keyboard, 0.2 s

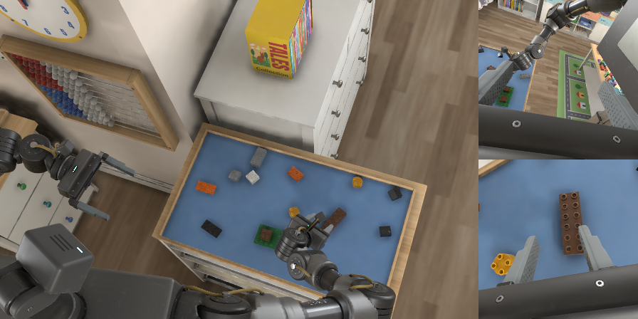R 17 1552 482, 41 75 52, 79 0 -62, 51. L -445 1088 429, 87 28 -41, -40 -11 -91, 110. Camera 1615, -13 90 41, 99 15 0

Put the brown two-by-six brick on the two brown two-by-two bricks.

R> d23 w9 e4
